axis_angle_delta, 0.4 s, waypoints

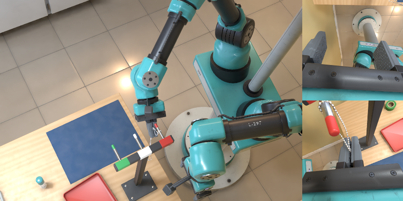R 529 156 320, 8 83 -55, 99 -11 -1, 2. L 482 357 401, 0 0 -100, 0 -100 0, 94. Camera 788 542 1525, -22 -37 -90, -94 33 9

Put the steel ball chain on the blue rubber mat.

right position: 2.8 -6.2 2.1; rotation: -0.91 0.15 -0.38 5.9; gripper: 0.0
left position: 0.0 0.0 0.0
